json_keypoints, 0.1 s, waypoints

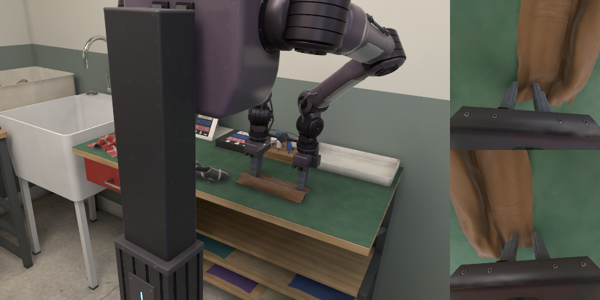R 476 -77 840, 0 0 -100, 100 3 0, 26. L 469 100 840, 1 0 -100, -100 -4 -1, 27. Base. Camera -565 -488 1404, 76 53 -38, 58 -81 2
{"right": {"points": [476.2, -77.0, 959.8, 452.9, -77.3, 839.8, 499.2, -75.7, 839.8]}, "left": {"points": [468.3, 99.6, 959.7, 445.3, 99.0, 839.6, 492.7, 100.9, 839.8]}, "base": [0.0, 0.0, 0.000]}

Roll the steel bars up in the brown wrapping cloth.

{"right": {"points": [475.8, -78.7, 951.0, 452.9, -77.2, 831.0, 499.2, -75.6, 831.1]}, "left": {"points": [467.6, 99.2, 950.7, 444.9, 98.3, 830.6, 492.3, 100.2, 830.9]}, "base": [-0.4, -0.9, 0.000]}
